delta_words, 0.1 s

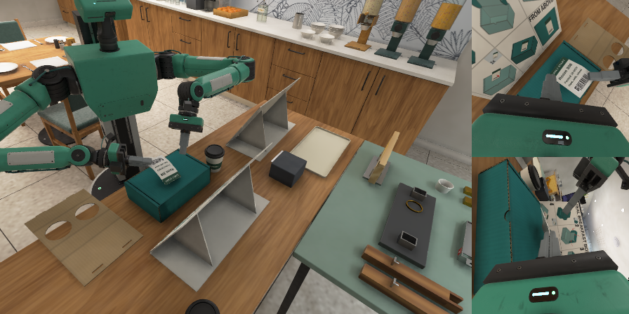R -255 606 678, 99 12 7, 13 -99 -10, 0. L -137 563 703, -7 77 -64, -99 0 10, 0. Base. Camera 1529, 5 63 77, 100 -8 0

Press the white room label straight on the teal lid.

R right 0 tipaway 0 L right 0 B500500500
